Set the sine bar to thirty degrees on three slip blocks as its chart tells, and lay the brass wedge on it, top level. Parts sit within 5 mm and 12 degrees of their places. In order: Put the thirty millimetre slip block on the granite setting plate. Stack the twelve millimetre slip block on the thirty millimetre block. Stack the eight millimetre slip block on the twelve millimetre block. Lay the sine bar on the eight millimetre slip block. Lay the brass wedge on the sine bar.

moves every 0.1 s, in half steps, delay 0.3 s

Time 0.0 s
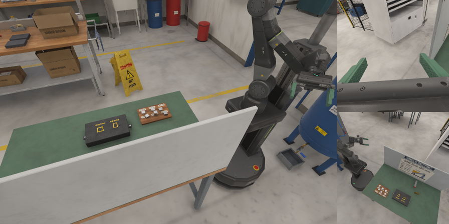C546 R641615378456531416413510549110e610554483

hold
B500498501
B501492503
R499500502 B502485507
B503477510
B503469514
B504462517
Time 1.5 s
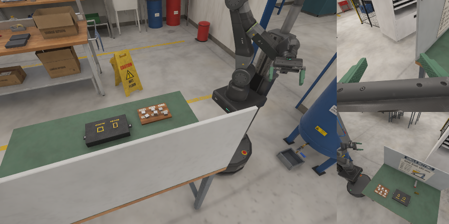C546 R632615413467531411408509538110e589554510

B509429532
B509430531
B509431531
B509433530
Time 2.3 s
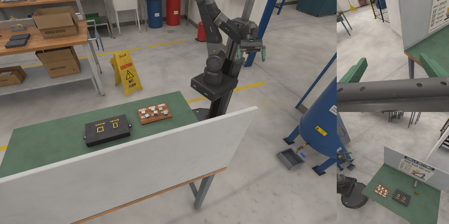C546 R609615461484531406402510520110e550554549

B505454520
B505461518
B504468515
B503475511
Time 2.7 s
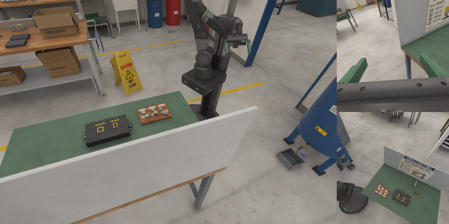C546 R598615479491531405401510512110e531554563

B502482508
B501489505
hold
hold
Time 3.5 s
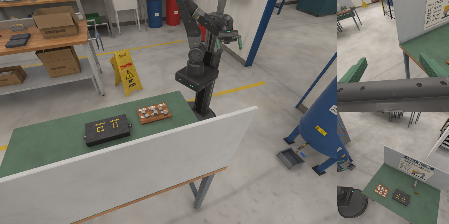C546 R590615490495531405401510508110e518554572

R463516482504516501460
R444524473507524504460
R434530467510530503500
R429534466512534505500
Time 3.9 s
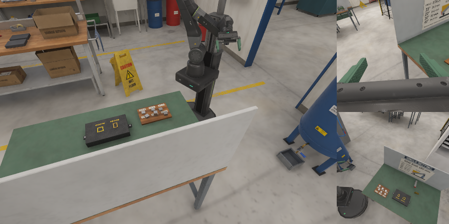C546 R588616488492532406401509512110e518554572

R426534466513536506460
R426536466513536503467
R428536467513536503500
R428536467514536502500
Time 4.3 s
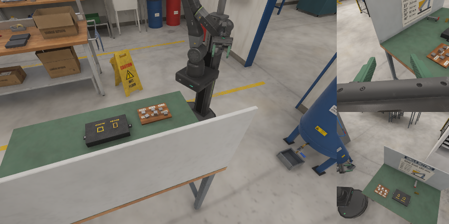C546 R573623481470538413406504534070e528552577

R428536467513536500500
R426536466511536499500
R425538465513534498500
R423540464511534496500
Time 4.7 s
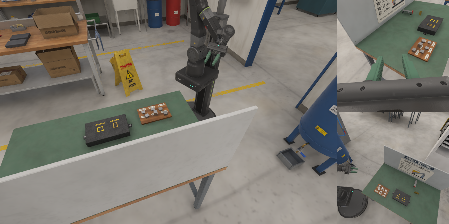C546 R558630474448546428419498558039e543548574

R420542464511536496500
R419544463511536493500
R416544460508536491500
R414546459505536491500
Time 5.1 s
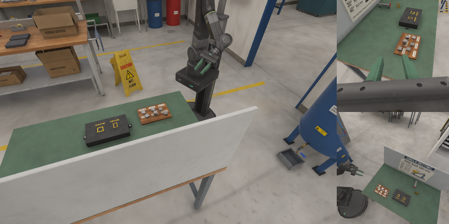C546 R542639466433553448436494577039e555547561

R414548459502534491500
R414548456501530490500
R414546456499528489500
R417546456498528490500
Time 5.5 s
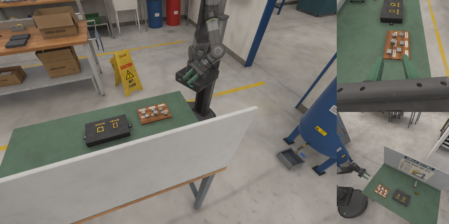C546 R523649457426560471458492591039e560549540

R421544457495526490500
R429540460494520492500
R441534468495516493500
R457524477495512496500
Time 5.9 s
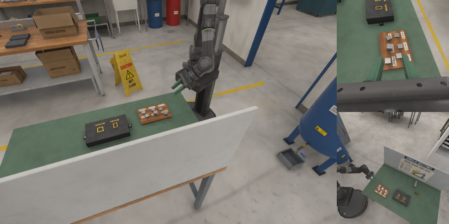C546 R505660447426566487478495598039e557554520

R472516484495508496500
R485508493
hold
hold
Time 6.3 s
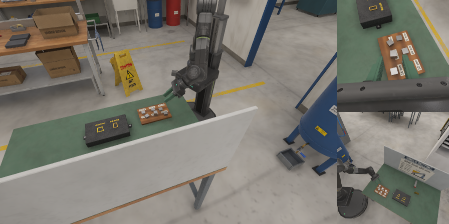C546 R494667440428569493490499599039e550561507

hold
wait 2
R502498504
hold
hold
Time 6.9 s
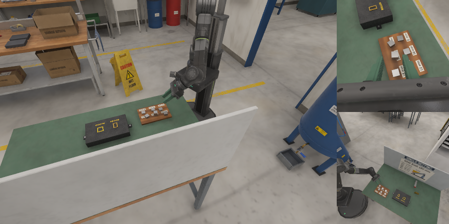C546 R493667440429570493490500600039e549562505

hold
R487512502
R476530503499500502500
R469550502
R465562501
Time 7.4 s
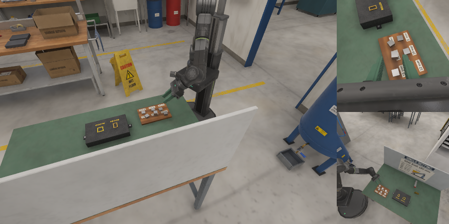C546 R493667440429570493490500600039e549561506

R466562503500500500500
R472552502
R480538502
R487526502
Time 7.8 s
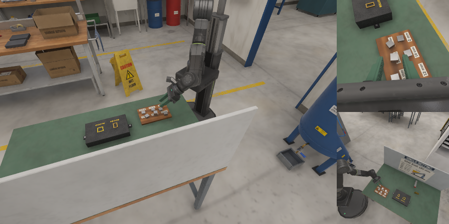C546 R487677440428569493490500600039e545566499

R495512503
hold
hold
hold
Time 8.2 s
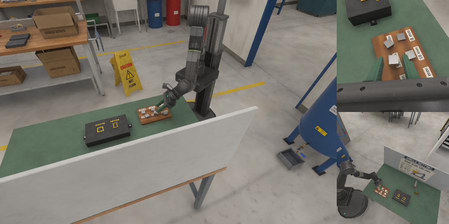C546 R482687439428569493490500600039e540572493

hold
R493510502
R489522501
R484532500
R484534500
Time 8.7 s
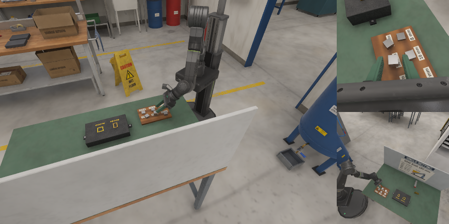C546 R481687440428569493490500600039e539572492

R487528502
R492518503
R496506502
R499500502
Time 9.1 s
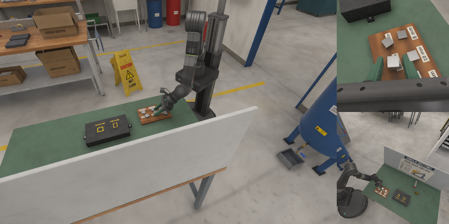C546 R478694439428569493490500600039e536576488

hold
hold
R500500503500500500462
hold
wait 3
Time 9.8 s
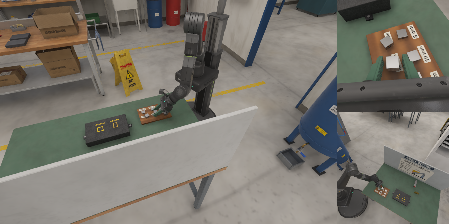C546 R477696439428569493490500600039e534578487

hold
R496488499
R485470495500500497500
R464460487
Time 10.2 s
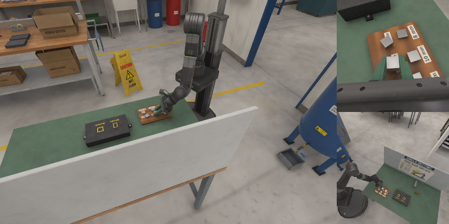C546 R477696439428569493490500600024e534578487

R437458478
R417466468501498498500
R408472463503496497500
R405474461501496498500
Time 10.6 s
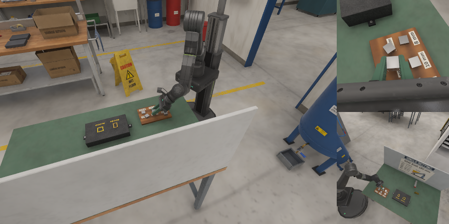C546 R473691438429570493490500600024e534576489

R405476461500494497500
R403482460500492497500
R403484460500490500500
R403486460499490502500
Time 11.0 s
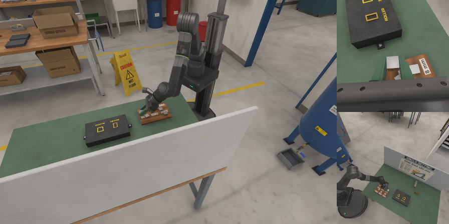C546 R454685429431572493489499599024e525579489

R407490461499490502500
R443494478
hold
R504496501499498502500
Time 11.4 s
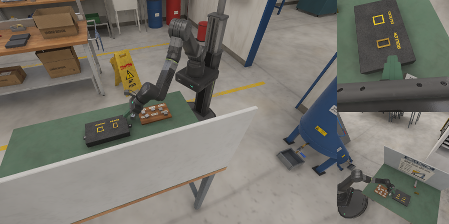C546 R433682420432573489482499598000e515586487

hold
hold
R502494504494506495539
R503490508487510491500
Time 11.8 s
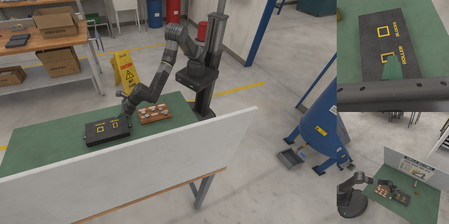C546 R426682417432573487479499598000e512590485

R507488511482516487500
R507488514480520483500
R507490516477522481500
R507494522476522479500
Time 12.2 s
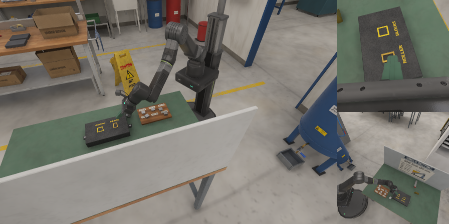C546 R426681417434574485483504598000e512588486

R509498523478522479500
R510500522478524479500
R510502519478524479500
R509502521480524478500
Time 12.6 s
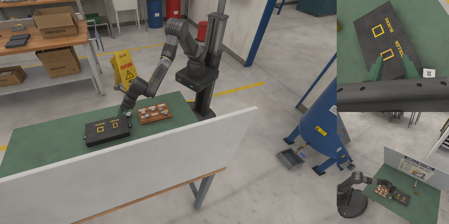C546 R427679420443580482500522598039e512585490

R509504521480524478500
R509504521480524478500
R509506521480524478500
R507506519480524478500
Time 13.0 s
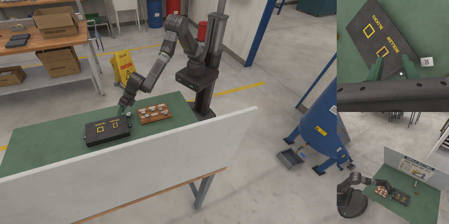C546 R429680425453586479522535591039e512582493

R509506518480524478500
R510506516480524478500
R509506518481524479500
R509508518481524479500
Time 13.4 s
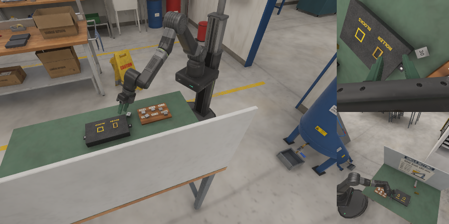C546 R431682429463589473544543579039e510580497

R509508518481524479500
R509508518481524479500
R507508516480526478500
R507508516481526476500
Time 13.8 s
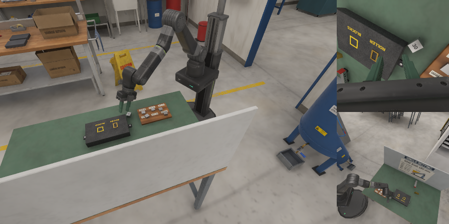C546 R433683432472590465565544562039e508578500

R507508516483524477500
R508506515483524477500
R508506515483526477500
R507508514483526477500
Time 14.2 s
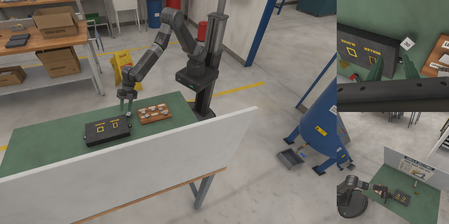C546 R434686435480588457582539542039e506577504

R505510515484526479500
R505510515484526479500
R507508514483526477500
R505508512483526477500
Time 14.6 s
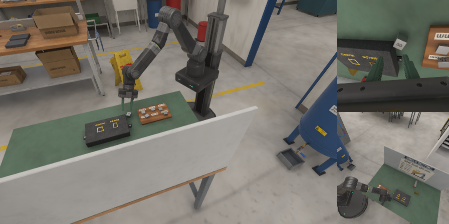C546 R435688438486585449594528520039e503577507

R505508512486524480500
R505506512489520482500
R505504510490516487500
R502504507491512489500
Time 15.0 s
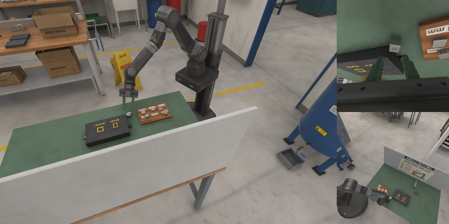C546 R436690441489580441599512498039e500577510

R502502504495508493500
hold
hold
hold
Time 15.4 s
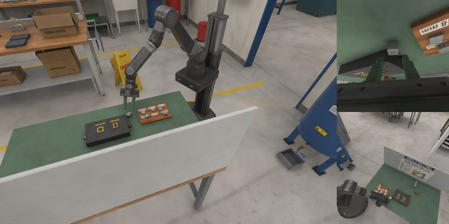C546 R436691443490577437599501485039e498577512

hold
R501510496
R499522489500498500500
R499532486
R499534486
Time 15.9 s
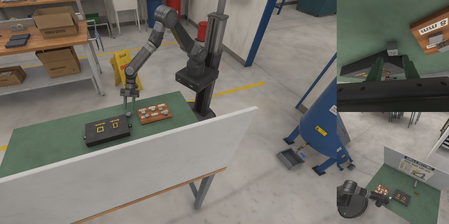C546 R436692443490577437599500483039e498577512

R499526489
R500518494
R501508498
hold
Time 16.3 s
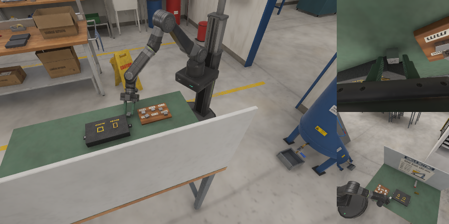C546 R436699440490577437599499484039e495581508

hold
hold
R500498500499500502461
hold
R502498501500500500500
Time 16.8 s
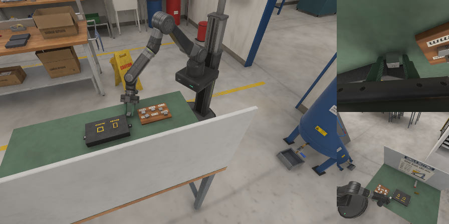C546 R436701439490577437599499484039e494583507

hold
hold
hold
R502486501
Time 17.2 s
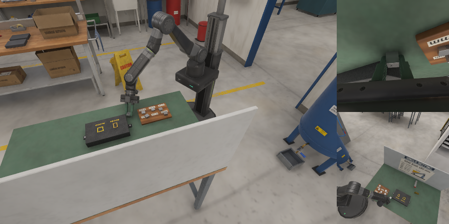C546 R436701439490577436599500484023e494583507

R502462501
R500444500502498504500
R498440499505492510500
R495450496508484515500
R492466491512480520500
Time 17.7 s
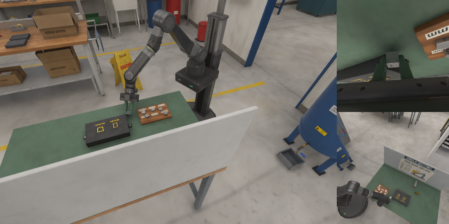C546 R436696439490577437599500484023e495581508

R489480488513476524500
R488486487515476526500
R486488488515476526500
R486488486515476526500
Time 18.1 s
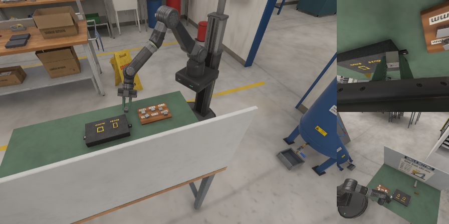C546 R434687437488580441599513497023e500577509

R485490484515476526500
R485490484515476526500
R485492484515476526500
R485492484516476524500
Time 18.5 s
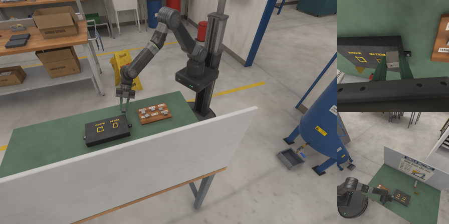C546 R431685434483583447593531518023e502577507

R483494483516476524500
R483494483516478524500
R482494484518478526500
R483494483518476526500
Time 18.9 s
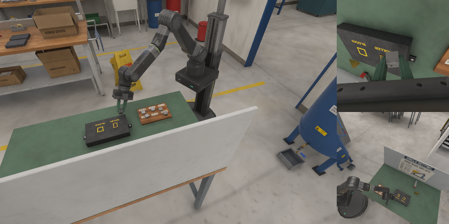C546 R427683430476585453581544539023e503579503

R483496483516476524500
R483496483516478524500
R483496483519478524500
R483496483519476524500
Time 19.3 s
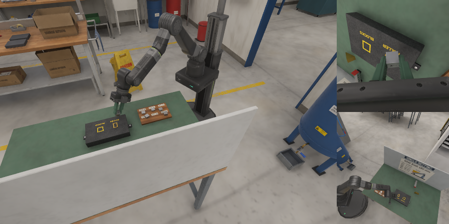C546 R423683426468586460563551558023e504582499

R482496484519476524500
R482498484519478524500
R481496482519478524500
R483496480519478524500
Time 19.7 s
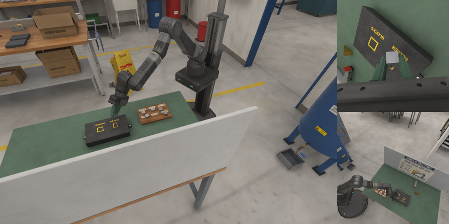C546 R419682422459584465542551575023e504586495

R481498482519478524500
R481498482519478524500
R480498483520478522500
R481498482520478522500
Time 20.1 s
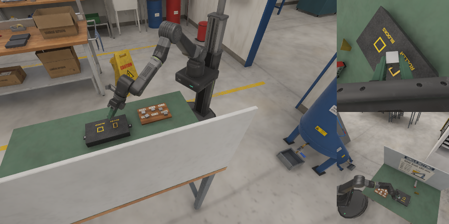C546 R415682418450581470519545587023e504590491

R481500482520478522500
R481500482520478525500
R481500482522478524500
R483502480520478522500
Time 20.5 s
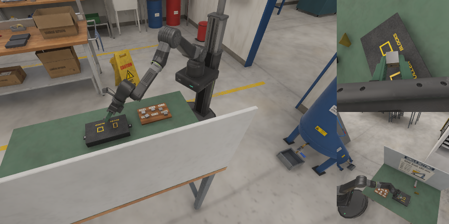C546 R410683414441576473497532595023e503595487

R483502483519480521500
R486502486517484520500
R488500487515486516500
R492500491512488513500
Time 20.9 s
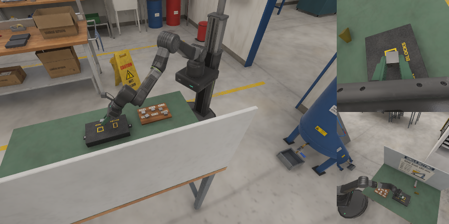C546 R406683409433570474477514596023e501600484

R495498496506492508500
R499498502502498504500
hold
R502500501500500500500
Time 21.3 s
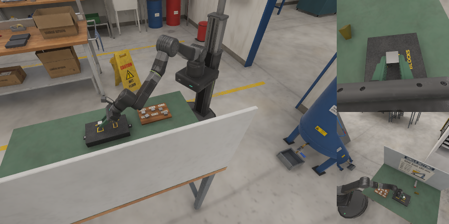C546 R404684406428564474467501594023e500604482

R502498501
hold
hold
R494504500
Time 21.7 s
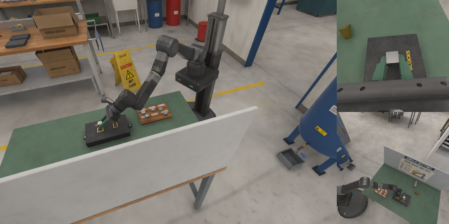C546 R404684406428564474467500594023e500605482

R488510498501500498500
R487518497
R491518498
R496518502
R500512503
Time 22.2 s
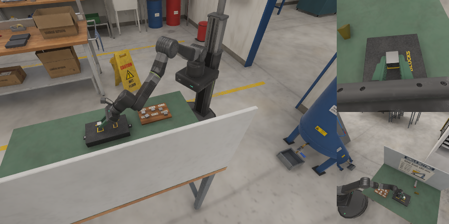C546 R402686406428565475467500594023e499607481

R502504501498500499500
hold
hold
hold
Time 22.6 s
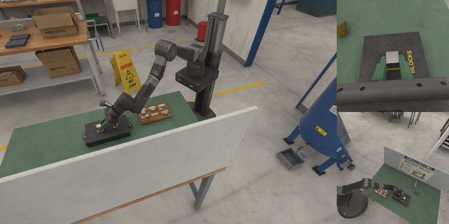C546 R401690405428565475467500594023e498610480

R500498503500500500516
hold
hold
hold
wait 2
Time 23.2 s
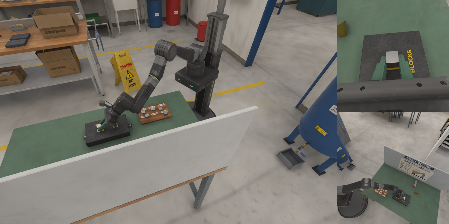C546 R401690405429565475467500594023e498610480

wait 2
R518484510
R538472520503502500500
R564468533503506500500
R581478543504506498500
